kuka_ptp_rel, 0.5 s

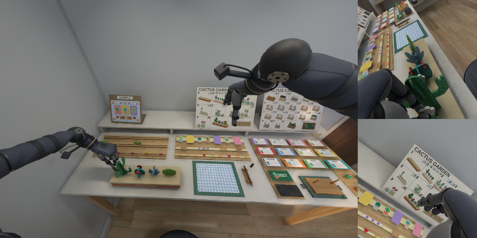R joints 100 46 -71 120 -107 98 -110, 487 -149 467, 0 0 -100, 100 0 0, 96, tips 15 -12 123, 21 106 124, 4 106 125, -13 107 122, -28 104 102. L joints 59 72 -84 80 131 -69 -89, 421 379 136, -18 -10 -98, -12 99 -8, 0, tips 16 -39 124, 16 -55 125, 7 -44 68, -10 -41 60, -21 -40 55. Torso joints 808. Base. Head 5 41. Camera 134 7 728, 75 6 -66, 8 -100 0

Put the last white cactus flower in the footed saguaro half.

L: PTP_REL {A1 -1.13, A2 -0.90, A3 -0.02, A4 -1.46, A5 0.21, A6 0.48, A7 -1.29}
